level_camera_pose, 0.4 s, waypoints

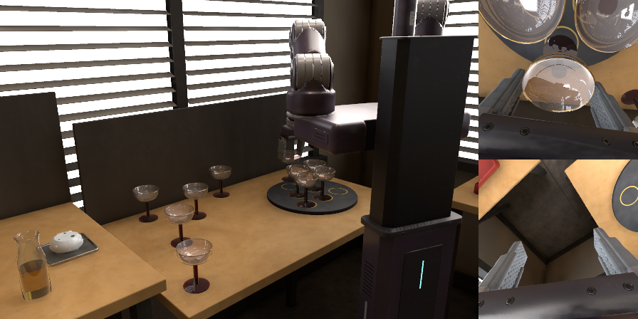R 663 220 1541, 1 100 0, -97 1 -25, 94. L 197 446 1576, -11 98 14, -82 0 -58, 89. Base. Camera 597, -1 28 96, 100 2 0
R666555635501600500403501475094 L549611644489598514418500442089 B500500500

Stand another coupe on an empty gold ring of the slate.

L549618643489598514419499442075
